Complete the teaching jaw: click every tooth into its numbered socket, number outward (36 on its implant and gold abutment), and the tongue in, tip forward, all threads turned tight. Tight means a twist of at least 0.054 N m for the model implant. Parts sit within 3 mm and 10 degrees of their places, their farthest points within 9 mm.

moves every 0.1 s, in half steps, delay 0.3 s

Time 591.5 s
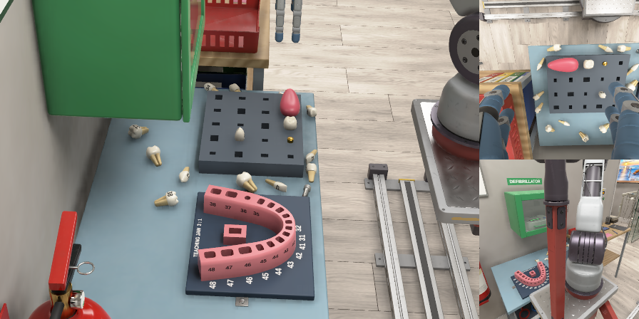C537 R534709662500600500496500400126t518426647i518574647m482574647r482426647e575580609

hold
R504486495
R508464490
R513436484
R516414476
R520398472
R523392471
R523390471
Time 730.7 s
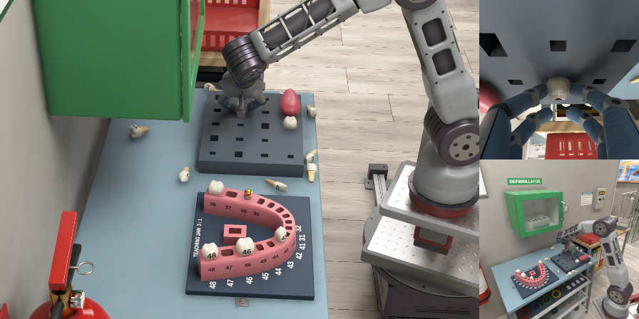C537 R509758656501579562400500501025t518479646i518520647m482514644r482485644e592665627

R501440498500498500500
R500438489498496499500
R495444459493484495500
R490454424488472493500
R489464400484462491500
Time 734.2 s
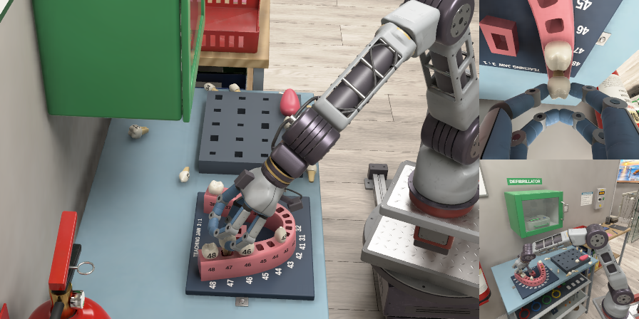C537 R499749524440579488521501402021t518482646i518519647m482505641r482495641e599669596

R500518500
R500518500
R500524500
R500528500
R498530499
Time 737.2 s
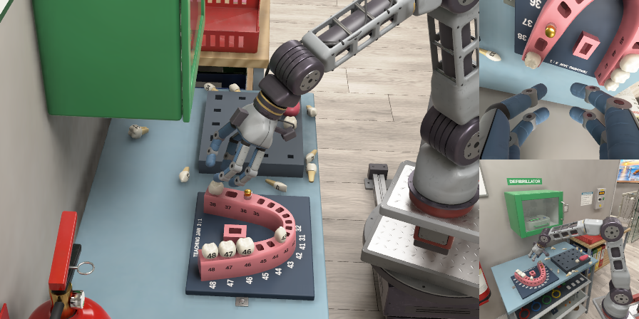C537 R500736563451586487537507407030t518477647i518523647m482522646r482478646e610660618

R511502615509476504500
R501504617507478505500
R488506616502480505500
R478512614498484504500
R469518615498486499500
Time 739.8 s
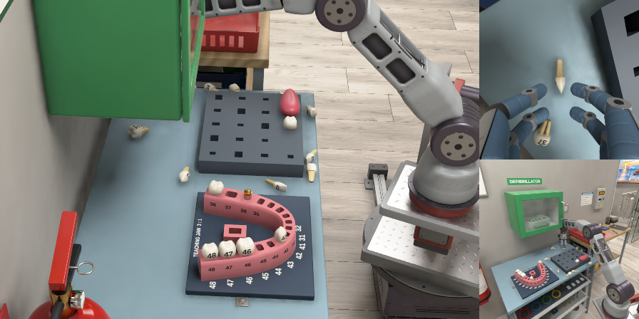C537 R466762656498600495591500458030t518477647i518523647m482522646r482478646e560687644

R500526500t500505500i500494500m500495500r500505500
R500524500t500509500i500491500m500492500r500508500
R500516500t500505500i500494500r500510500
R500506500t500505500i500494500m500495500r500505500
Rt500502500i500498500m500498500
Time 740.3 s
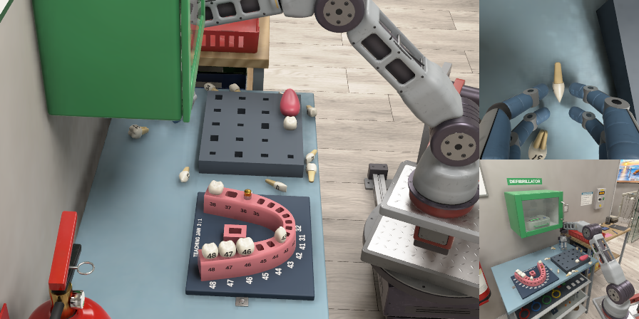C537 R467770655498600495591499458021t518482647i518518647m482519647r482481646e559688644

Rt500504499i500494498m500496499r500502499
hold
Rt500504499i500494498m500496499r500503499
hold
hold
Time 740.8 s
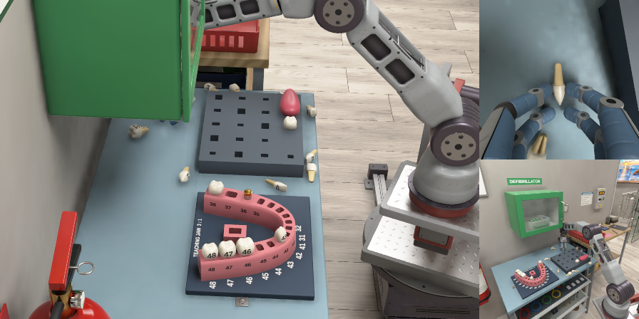C537 R467770655498600495591499458013t518485647i518515647m482512646r482488646e559688644

R500496500
R502480505502508501500
R508460512503520503500
R523444527506544507500
R540440540509568510500
R558444542507582514500
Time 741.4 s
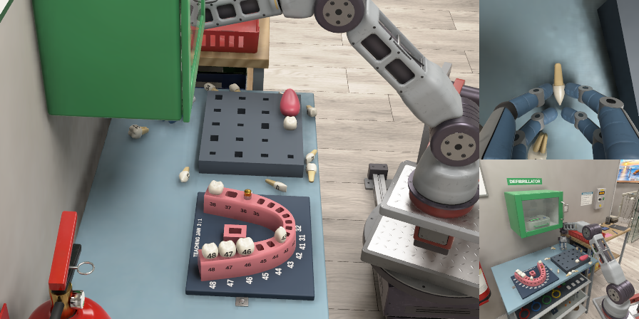C537 R467767656497600496589500454013t518486647i518515647m482510645r482490645e561686644

R574454531505586515500
R590464512503588514500
R599474491505588515500
R596480468508584516500
R584482448510578517500
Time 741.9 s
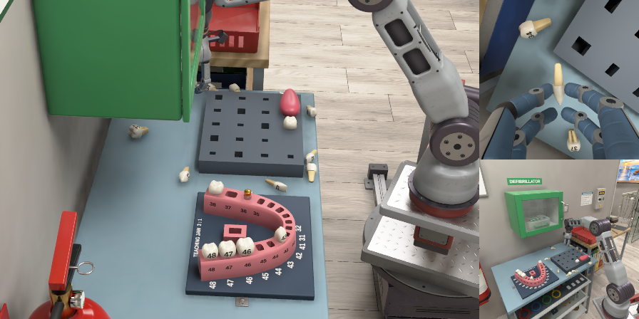C537 R481754665487599507541512409013t518486647i518515647m482510645r482490645e583670642

R565480436511572520500
R548480427515568521500
R531482420513568521500
R517484416510570522500
R509492415510576524500
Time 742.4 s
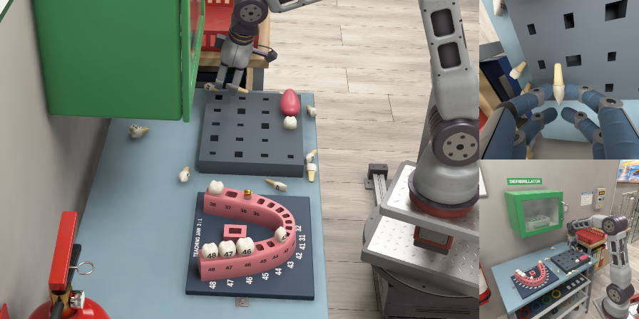C537 R503748654481594527468520408013t518486647i518515647m482510645r482490645e606660633

R505504415512582524500
R501514418515582526500
R500520422523580527500
R499522430530570528500
R497522438531556524500
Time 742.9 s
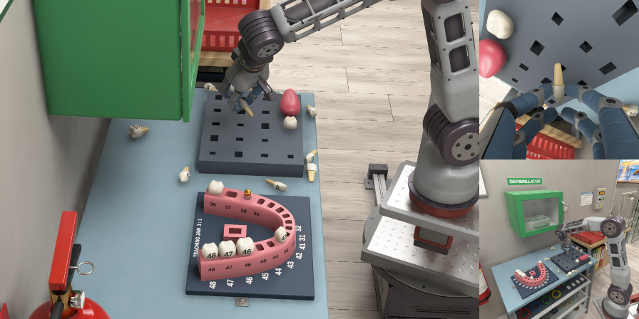C537 R508746633489586550413516453013t518486647i518515647m482510645r482490645e600662623

R498524458522536516500
R498528480511518509500
R500516496
R501506498502502501500
hold
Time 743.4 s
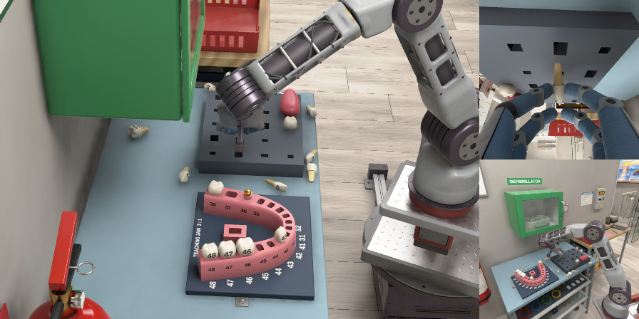C537 R508751618503571570400501503013t518486647i518515647m482510645r482490645e585671610

hold
R501502498504500500500
R500506496510500502500
R499514491
R500520489
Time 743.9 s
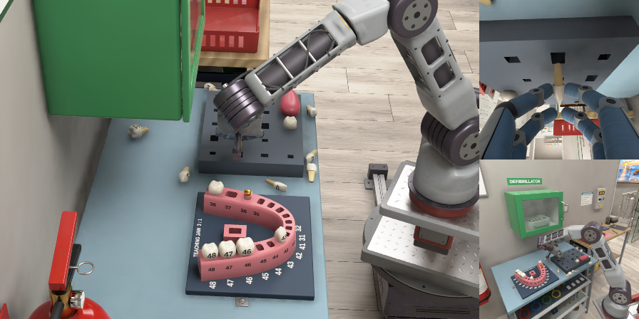C537 R508752617503570571400500505013t518486647i518515647m482510645r482490645e584672609

R500514489501500498500
R500504489
R500498489
R498498488
R498496484
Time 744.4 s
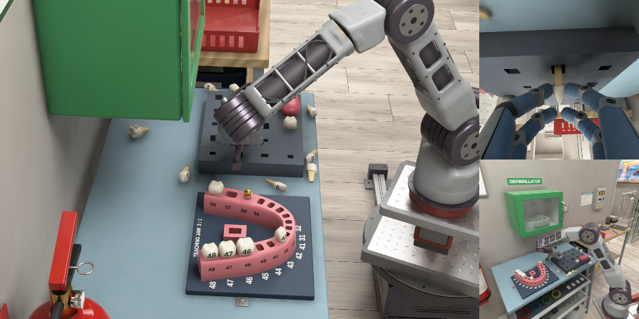C537 R508756615503567575400500505013t518486647i518515647m482510645r482490645e582673606

R500492480
R500494478
R499498482496500500500
R499498493487500501500
R499498502480500502500
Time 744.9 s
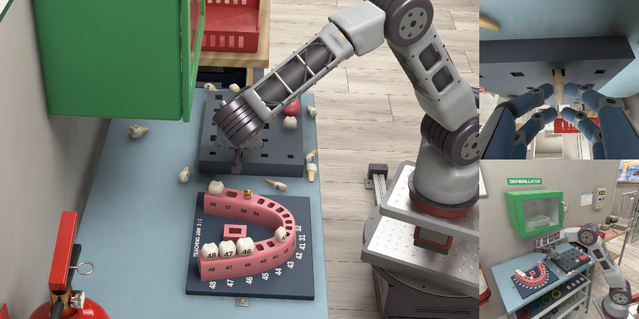C537 R508754611503567575400500505012t518486647i518514647m482510645r482490645e582674604

R500500504478500502500
R500500504480500500500
R501500503487500501500
hold
R500500500
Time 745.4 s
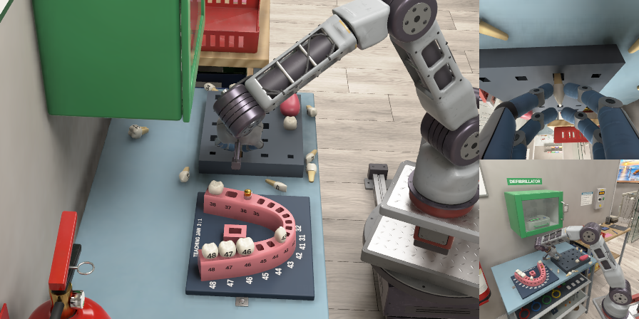C537 R508754609503577564400499505012t518486647i518514647m482510645r482490645e585671608

hold
R500496500
R500478500
R502460494
R513460469
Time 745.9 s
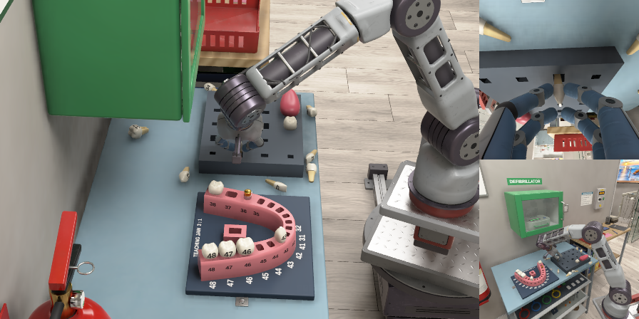C537 R508755610502579561400499505012t518486647i518514647m482510645r482490645e586671609

R522472436
R532476414
R534476402
R537478396
R540482393503498499500
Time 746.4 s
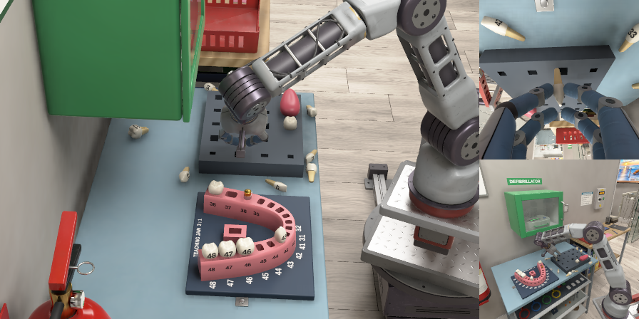C537 R511746600502579561400499505012t518486647i518514647m482510645r482490645e589670606

R540486393504498500500
R538492392504498500500
R538498392505498498500
R538502392507498499500
R534506402509498499500
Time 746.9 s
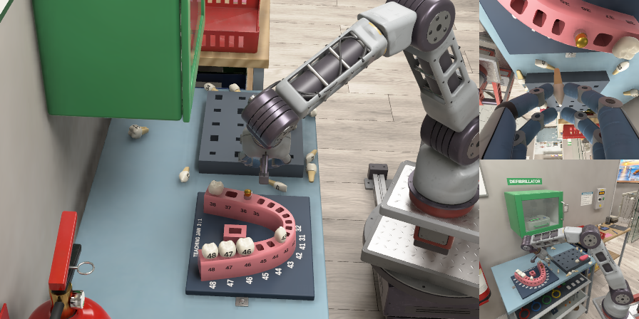C537 R522741572501578563400499503012t518486647i518514647m482510645r482490645e590674592

R531506415506498500500
R519514445504498500500
R509522473
R503518493
R501506498
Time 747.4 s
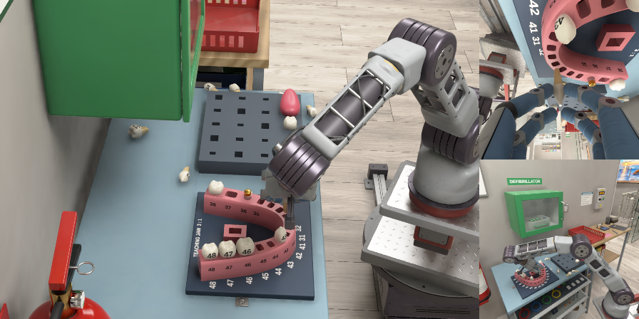C537 R531742547500574568400499501012t518486647i518514647m482510645r482490645e590684577

hold
hold
R502498494508504508500
R504500491514506514500
R503512493511504511500
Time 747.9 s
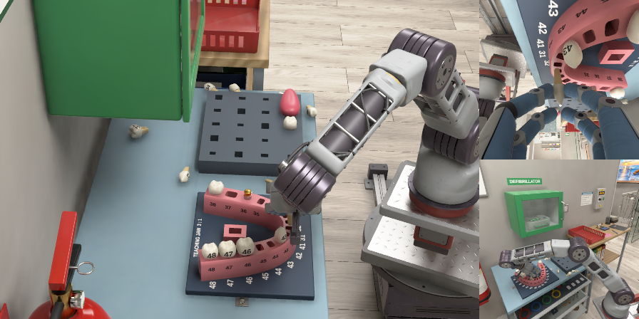C537 R532745545500573568400499501012t518486647i518514647m482510645r482490645e590685575

R501522498
R498528499
R500526500
R500516500
hold
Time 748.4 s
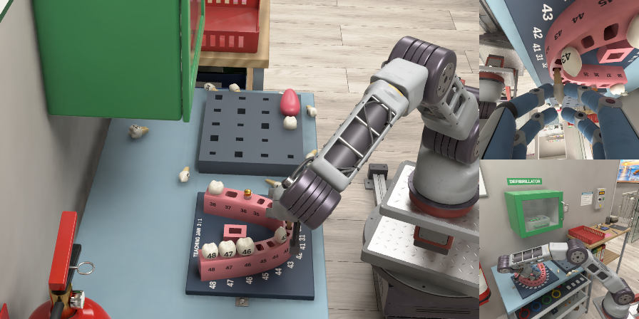C537 R532748544497568573400492503012t518486647i518514647m482510645r482490645e589687572

hold
R500500500
R500502500i500497500
R500510500t500501500i500499500
R500516500502502501500t500499500i500501500
Rm500501500r500499500
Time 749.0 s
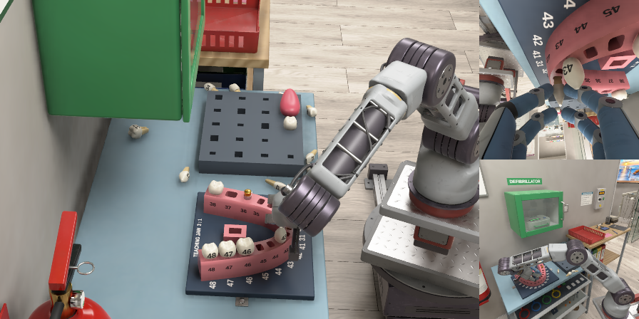C537 R532750544497568573400492503012t518486647i518514647m482510645r482490645e589688572

R501504498504500500500t500499500i500501499m500502500r500498500
Rt500499500
Rt500497500i500503500m500504500r500496500
Rt500495499i500505500m500507500r500494500
Ri500504500m500507501r500494501
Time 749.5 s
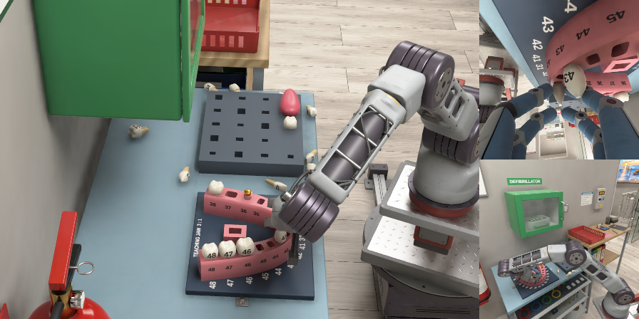C537 R532753543497566575400492504014t518485647i518515646m482511645r482488645e589689570

Rr500495501
R500490500t500505500i500496500m500498501r500502501
R500470500t500504500
R499462502496502500500t500504500i500495500m500495500r500504500
R498474506486506498500t500505500i500495500m500495500r500505500
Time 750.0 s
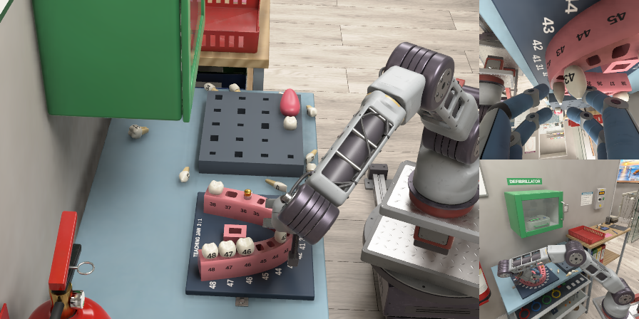C537 R532752543497566575400492504022t518481646i518519646m482518646r482482646e589689571

R498488510476510496500i500495500m500495500r500505500
R499496513467512495500t500504500i500495500m500495500r500505500
R499500513468512493500t500504500i500495500m500495500r500505500
R499500508476510494500t500504500i500495500m500495500r500505500
R500502504484506498500t500504500i500495500m500495500r500505500
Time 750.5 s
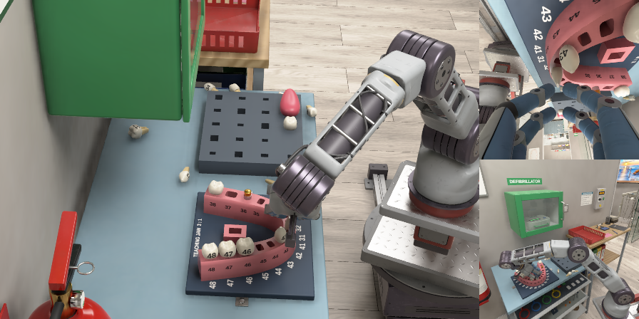C537 R532746545503578563401496511007t518488646i518511647m482511647r482489647e589683578

R501504503t500504500i500496500r500504500
R499508502498502499500t500504498i500494497m500494497r500506497
R498514499t500516491i500476486m500475486r500525486
R500514500t500514493i500479489m500478488r500522488
R500516500t500508497i500487494m500485493r500515493
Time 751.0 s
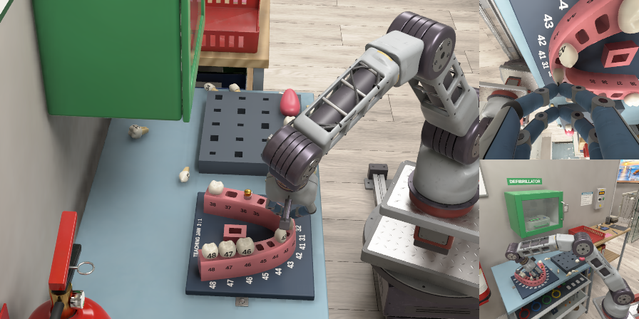C537 R532748546509585552401500517000t518494646i518506647m482506647r482493647e589680583

R500520500t501503499i500492497m500491496r500509496
R500522500
R502522501
R502522501
R500520500
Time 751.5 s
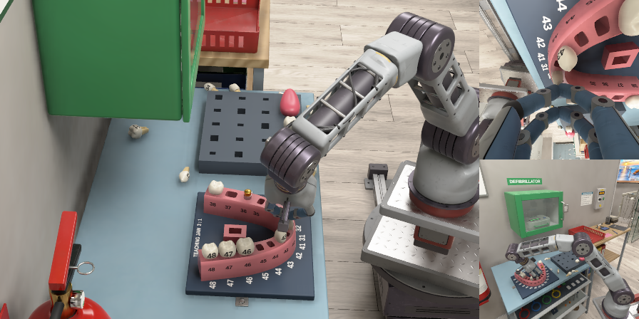C537 R532748546509585552401500517000t517496645i518505646m482506647r482494647e589680582

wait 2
R500496500
R501474503t501503500i500493498m500493497r500507497
R502462516503498499500t500501500i500499499m500498499r500502499
R503462534t500497500i500504500m500503500r500497500
R505480567502498501500t500493500i500507500m500507500r500494500
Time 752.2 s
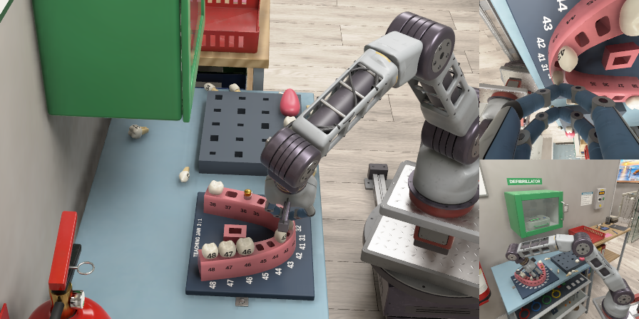C537 R532747546509585552401500517000t518495645i518504646m482506647r482494647e589680583

R507498598504496500500t500489501i500509500m500509500r500491500
R507506613504496500500t500487501i500511500m500511500r500489500
R507508618504496500500t500488500i500512500m500512500r500488500
R508506620504496500500t500488500i500512500m500512500r500488500
R508508620504494500500t500489500i500512500m500512500r500488500
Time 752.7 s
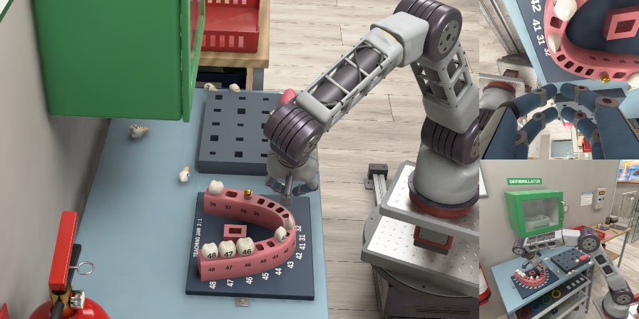C537 R533742563508584554401500514011t518486646i518513646m482513647r482487647e595671596

R509508619504494500500t500494500m500508500
R509508619504496500500
R509506619504496500500
R508506620504496500500
R509506619504496500500
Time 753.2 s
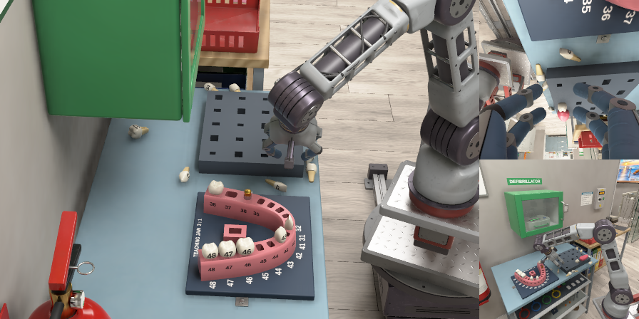C537 R535744595506582557401500510042t518470646i518529646m482529647r482471647e605662613

R509508619504494500500
R509506610504494500500
R508508596504496500500
R504516564
R501522533
